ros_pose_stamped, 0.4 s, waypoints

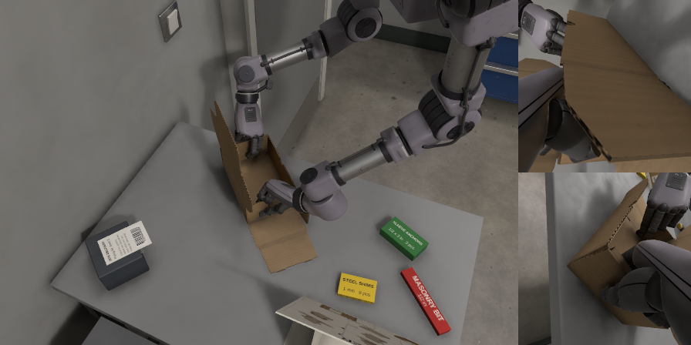R 323 -178 35, 32 -8 -94, -15 98 -13, 4, tips 16 62 119, 24 81 126, 5 81 123, -12 40 46, -28 40 51. L 324 53 23, 69 0 -73, -12 99 -12, 0, tips 9 -38 124, 21 -51 125, 5 -50 124, -12 -44 56, -28 -41 51. Base. Camera 424 706 1012, -9 -62 -78, -98 21 -5
right_pose: {position: {x: 0.3229, y: -0.1776, z: 0.0350}, orientation: {x: -0.087, y: 0.982, z: -0.054, w: 0.158}}
right_gripper: {position: 0.0038}
right_thumb: {thumb_x: 0.0160, thumb_y: 0.0620, thumb_z: 0.1190}
right_index: {index_x: 0.0236, index_y: 0.0812, index_z: 0.1260}
right_middle: {middle_x: 0.0050, middle_y: 0.0806, middle_z: 0.1229}
right_ring: {ring_x: -0.0117, ring_y: 0.0399, ring_z: 0.0462}
right_little: {little_x: -0.0277, little_y: 0.0401, little_z: 0.0508}
left_pose: {position: {x: 0.3241, y: 0.0531, z: 0.0227}, orientation: {x: -0.080, y: 0.926, z: -0.032, w: 0.369}}
left_gripper: {position: 0.0000}
left_thumb: {thumb_x: 0.0093, thumb_y: -0.0384, thumb_z: 0.1237}
left_index: {index_x: 0.0207, index_y: -0.0505, index_z: 0.1250}
left_middle: {middle_x: 0.0050, middle_y: -0.0500, middle_z: 0.1241}
left_ring: {ring_x: -0.0119, ring_y: -0.0437, ring_z: 0.0556}
left_little: {little_x: -0.0278, little_y: -0.0406, little_z: 0.0506}
base: {forward: 0.0000, left: 0.0000, turn_left: 0.000}

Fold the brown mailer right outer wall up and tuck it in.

right_pose: {position: {x: 0.3191, y: -0.1772, z: 0.0242}, orientation: {x: -0.099, y: 0.978, z: -0.094, w: 0.157}}
right_gripper: {position: 0.0005}
right_thumb: {thumb_x: 0.0208, thumb_y: 0.0848, thumb_z: 0.1034}
right_index: {index_x: 0.0211, index_y: 0.0470, index_z: 0.1181}
right_middle: {middle_x: 0.0050, middle_y: 0.0682, middle_z: 0.1216}
right_ring: {ring_x: -0.0116, ring_y: 0.0429, ring_z: 0.0559}
right_little: {little_x: -0.0276, little_y: 0.0404, little_z: 0.0514}
left_pose: {position: {x: 0.3216, y: 0.0531, z: 0.0206}, orientation: {x: -0.078, y: 0.934, z: -0.035, w: 0.346}}
left_gripper: {position: 0.0004}
left_thumb: {thumb_x: 0.0206, thumb_y: -0.0759, thumb_z: 0.1039}
left_index: {index_x: 0.0189, index_y: -0.0330, index_z: 0.1163}
left_middle: {middle_x: 0.0050, middle_y: -0.0346, middle_z: 0.1143}
left_ring: {ring_x: -0.0116, ring_y: -0.0425, ring_z: 0.0561}
left_little: {little_x: -0.0276, little_y: -0.0406, little_z: 0.0505}
base: {forward: 0.0000, left: 0.0001, turn_left: 0.000}
